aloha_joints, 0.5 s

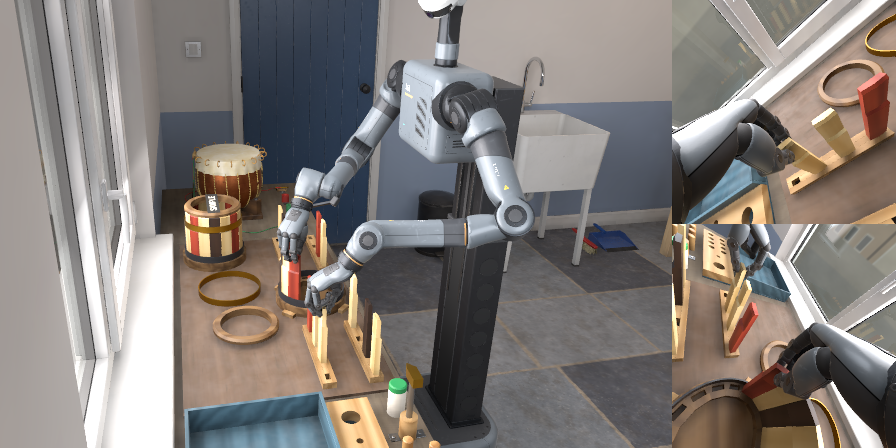R joints 22 22 -57 100 19 -54 18, 486 63 191, 1 3 -100, 67 74 3, 5, tips 17 36 123, 25 58 124, 6 57 124, -14 43 56. L joints -15 42 -15 112 19 -50 26, 470 338 179, 0 0 -100, -100 2 0, 5, tips 17 -35 123, 24 -57 125, 6 -56 124, -13 -40 60. Torso joints 837. Base. Camera 794 1618 980, -24 -89 -40, -97 25 3
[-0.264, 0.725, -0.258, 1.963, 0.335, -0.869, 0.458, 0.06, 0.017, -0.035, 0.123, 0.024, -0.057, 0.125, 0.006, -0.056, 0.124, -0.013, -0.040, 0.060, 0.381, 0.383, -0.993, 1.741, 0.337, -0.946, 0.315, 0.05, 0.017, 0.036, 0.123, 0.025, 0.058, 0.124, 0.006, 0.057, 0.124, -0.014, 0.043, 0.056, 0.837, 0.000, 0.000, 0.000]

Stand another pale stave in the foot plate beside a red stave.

[-0.268, 0.743, -0.241, 2.004, 0.353, -0.905, 0.463, 0.00, 0.022, -0.068, 0.106, 0.022, -0.037, 0.115, 0.006, -0.039, 0.115, -0.013, -0.041, 0.058, 0.379, 0.384, -0.993, 1.741, 0.336, -0.945, 0.316, 0.06, 0.017, 0.035, 0.123, 0.025, 0.059, 0.124, 0.006, 0.058, 0.124, -0.013, 0.042, 0.057, 0.837, 0.000, 0.000, 0.000]
